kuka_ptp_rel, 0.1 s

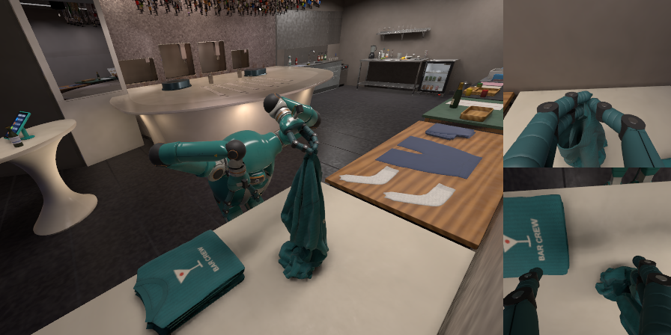R joints 13 128 37 108 129 -93 -49, 403 -309 239, 0 0 -100, 0 100 0, 126, tips 0 -75 146, 12 74 147, -12 74 147. L joints 152 24 -61 69 -123 94 -24, 581 -135 475, 87 -11 -48, -12 -99 1, 0, tips 0 10 146, 12 -3 146, -12 -7 147. Torso joints 362. Base. Camera 994 -688 788, -70 52 -48, 62 78 -6

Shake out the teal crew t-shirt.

R: PTP_REL {A1 0.05, A2 -0.06, A3 0.00, A4 0.05, A5 -0.02, A6 -0.04, A7 0.03}
L: PTP_REL {A1 -1.68, A2 1.43, A3 0.66, A4 2.78, A5 1.34, A6 1.76, A7 1.28}
